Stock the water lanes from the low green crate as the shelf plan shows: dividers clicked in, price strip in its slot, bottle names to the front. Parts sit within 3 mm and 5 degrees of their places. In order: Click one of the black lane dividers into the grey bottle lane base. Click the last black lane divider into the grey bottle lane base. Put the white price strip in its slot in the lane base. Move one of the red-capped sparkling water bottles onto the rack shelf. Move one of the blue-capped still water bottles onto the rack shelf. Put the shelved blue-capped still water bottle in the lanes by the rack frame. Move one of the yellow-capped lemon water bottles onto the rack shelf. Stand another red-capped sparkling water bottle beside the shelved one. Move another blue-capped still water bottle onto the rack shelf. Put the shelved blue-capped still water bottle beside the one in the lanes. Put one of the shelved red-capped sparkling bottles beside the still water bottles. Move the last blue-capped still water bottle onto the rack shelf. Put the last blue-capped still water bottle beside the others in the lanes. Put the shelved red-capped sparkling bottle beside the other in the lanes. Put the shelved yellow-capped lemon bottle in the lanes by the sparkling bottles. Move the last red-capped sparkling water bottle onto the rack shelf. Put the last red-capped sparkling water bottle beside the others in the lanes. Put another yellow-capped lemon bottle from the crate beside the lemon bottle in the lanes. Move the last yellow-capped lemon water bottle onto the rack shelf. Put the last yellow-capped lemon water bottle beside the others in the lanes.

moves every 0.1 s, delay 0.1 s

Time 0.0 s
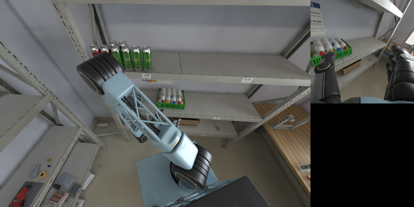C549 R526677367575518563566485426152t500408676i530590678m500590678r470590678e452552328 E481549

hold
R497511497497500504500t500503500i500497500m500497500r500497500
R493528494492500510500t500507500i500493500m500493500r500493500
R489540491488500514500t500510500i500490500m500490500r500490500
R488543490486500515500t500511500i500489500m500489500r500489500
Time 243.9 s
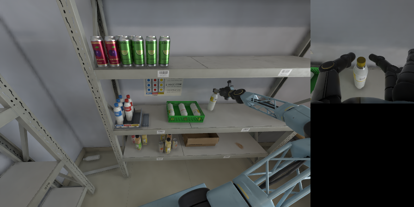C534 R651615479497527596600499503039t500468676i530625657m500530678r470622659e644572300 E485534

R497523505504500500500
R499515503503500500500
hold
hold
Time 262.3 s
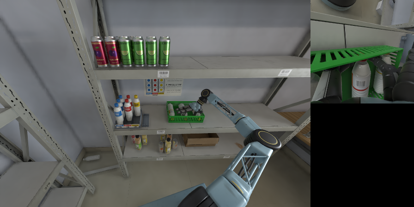C534 R573667437445582486417444500024t500475676i530624657m500522679r470620661e643625336 E485534

R500498500500501500500t500528486i500492506r500493506
R500486500500505500500t500531486i500492506m500456476r500492506e503496495
R501473499500509500500i500492506r500493505
R503469498501512504500i500492505r500495503
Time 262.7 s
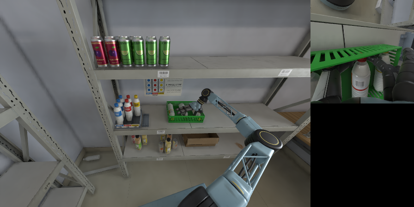C534 R573664437444582488417444504022t500475675i530614665m500521677r470612668e643625335 E485534

R504471497502514509500i500492505r500498501
R506476498502515513500i500492505
R506478498501515513500i500492505e516516472
R505480497500516513500i500492505e515518473
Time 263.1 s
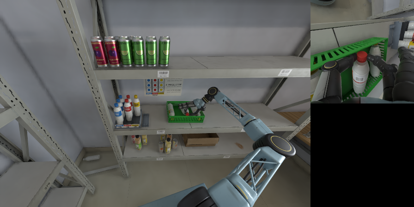C534 R575653436434575502426435518022t500475675i530605671m500521677r470603673e648623327 E485534

R505481497499516512500
R505480502498516512500
R504481506495515512500
R504483508492513513500
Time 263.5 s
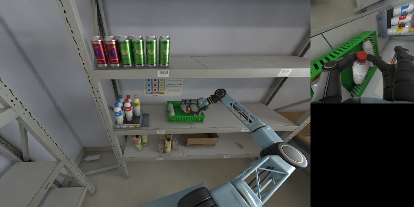C534 R576644437425564516444425534022t500475675i530599675m500521677r470603673e653627317 E485534

R504483508490510513500
R505484507489509513500e500510502
R504483506489508513500e500508503
R504484507488509512500
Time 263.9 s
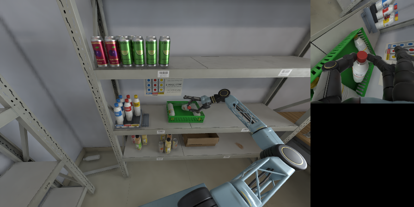C534 R578638440417552519464423553022t500475675i530598675m500521677r470603673e654630316 E485534

R503485509488509511500
R503485511488510510500
R503485512488510510500
R504485513487511510500
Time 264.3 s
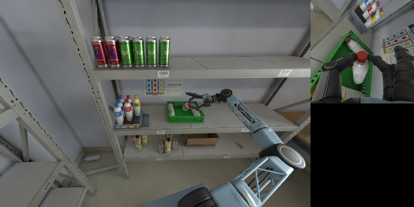C534 R579632444412542522484430570022t500475675i530598675m500521677r470603673e653630317 E485534

R503487515487512509500e499497503
R503489518488512508500
R503489520488512508500
R503489524486511506500
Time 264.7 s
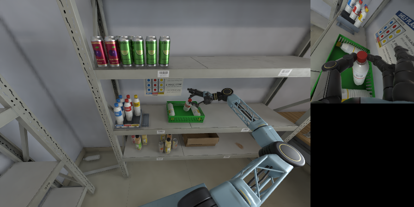C534 R580627450411536528502442582022t500475675i530598675m500521677r470603673e653628319 E485534

R502490527485510505500
R501491531484509503500
R502493531483509503500
R502494532483509502500e482478525
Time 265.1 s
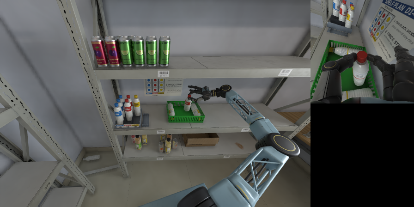C534 R581622463412536532520465592022t500475675i530598675m500521677r470603673e649620325 E485534

R501496531484509501500e481481525
R500498529485509500500
R500499526487508500500
R500501523489507500500
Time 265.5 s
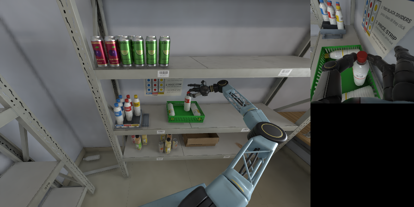C534 R582621475415541534532487594022t500475675i530598675m500521677r470603673e641612336 E485534

R501502519490506499500
R500502512494504499500
hold
hold
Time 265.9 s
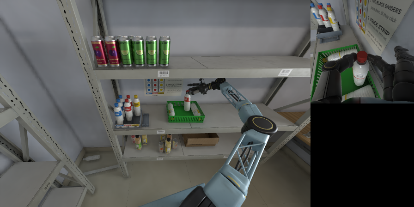C534 R582621482417545534538498593022t500475675i530598675m500521677r470603673e635607344 E485534

hold
R507502496
R514502493
R517502492
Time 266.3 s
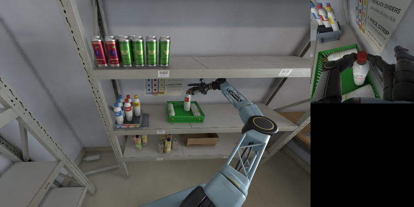C534 R583621482418545535538498593022t500475675i530598675m500521677r470603673e635607343 E485534

R512501493
R506499496500501500500
R502495497500502500500
R500491499500503501500
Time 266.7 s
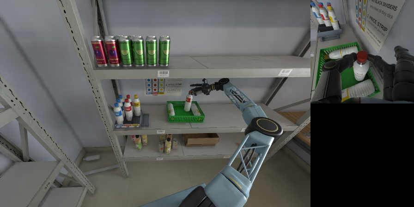C534 R588621479418545536539498592022t500475675i530598675m500521677r470603673e637607340 E485534

R500486498501505502500e508498489
R500479498502507503500
R500474497503510504500
R496471496503510504500
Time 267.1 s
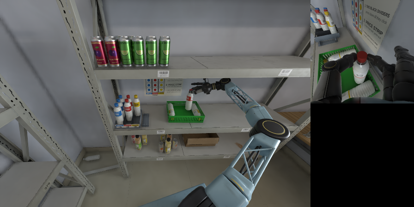C534 R588615479420541543546498589022t500475675i530598675m500521677r470603673e640606336 E485534

R492472494503509504500
R488472494503508505500
R483473493503507505500
R475477491502504505500e506495486
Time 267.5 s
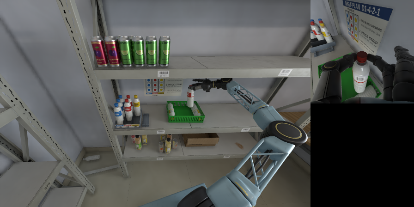C534 R585605477423535553556498583022t500475675i530598675m500521677r470603673e644600327 E485534

R466483488502500504500
R461489487502496504500
R458491486502494503500
R452495485502492503500
